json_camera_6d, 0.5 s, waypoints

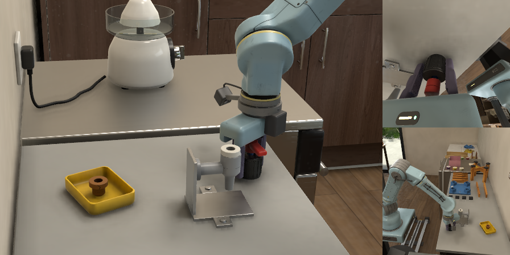R 107 54 1056, -2 92 40, 65 -29 70, 43. Camera 495, 3 -91 -41
{"arm": {"position": [0.107, 0.054, 1.056], "rotation": [-0.756, -0.277, 0.593, 0.655, -0.290, 0.698], "gripper": 0.043}}

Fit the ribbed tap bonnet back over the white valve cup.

{"arm": {"position": [0.107, 0.053, 1.056], "rotation": [-0.756, -0.278, 0.592, 0.654, -0.289, 0.699], "gripper": 0.000}}
